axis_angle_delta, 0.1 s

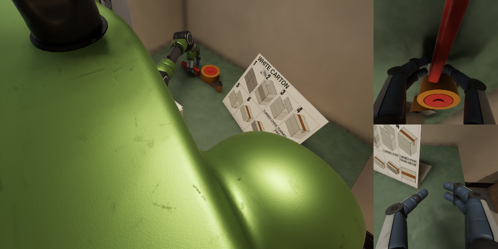R 419 -259 219, 79 11 -60, 20 -98 9, 30, tips 0 -24 145, 12 23 147, -12 23 146. L 654 528 37, 6 -16 -99, 93 36 0, 29, tips 0 24 145, 12 -21 147, -12 -23 145. Base. Camera 2 -216 855, 36 46 -81, 78 -62 0

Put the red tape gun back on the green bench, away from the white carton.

right position: 0.0 0.0 0.0; gripper: 3.1; thumb: 0.0 0.0 0.0; index: 0.0 0.0 0.0; middle: 0.0 0.0 0.0
left position: 0.0 0.0 0.0; gripper: 4.9; thumb: 0.0 0.9 0.0; index: 0.0 -1.2 -0.1; middle: 0.0 -1.0 0.1
base: 0.0 0.0 0.0
